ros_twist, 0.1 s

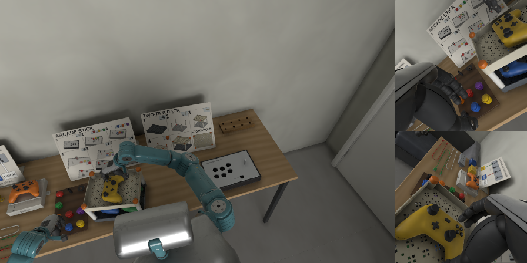R 568 -22 240, 0 -2 -100, 67 74 -1, 75, tips 15 2 124, 22 91 125, 4 92 126. L 491 260 241, 0 -1 -100, -96 30 -1, 34, tips 15 -22 124, 21 -71 125, 4 -71 125. Base. Camera -130 20 1207, 52 -41 -75, -65 -76 -3

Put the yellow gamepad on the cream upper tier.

right_twist: {linear: {x: -0.086, y: -0.200, z: 0.045}, angular: {x: 0.04, y: -0.02, z: -0.54}}
right_gripper: {position: 0.074}
right_thumb: {thumb_x: 0.000, thumb_y: 0.000, thumb_z: 0.000}
right_index: {index_x: 0.000, index_y: 0.000, index_z: 0.000}
right_middle: {middle_x: 0.000, middle_y: 0.000, middle_z: 0.000}
left_twist: {linear: {x: 0.000, y: 0.000, z: 0.000}, angular: {x: 0.00, y: 0.00, z: 0.00}}
left_gripper: {position: 0.034}
left_thumb: {thumb_x: 0.000, thumb_y: 0.000, thumb_z: 0.000}
left_index: {index_x: 0.000, index_y: 0.000, index_z: 0.000}
left_middle: {middle_x: 0.000, middle_y: 0.000, middle_z: 0.000}
cmd_vel: {linear: {x: 0.000, y: 0.000}, angular: {z: 0.00}}
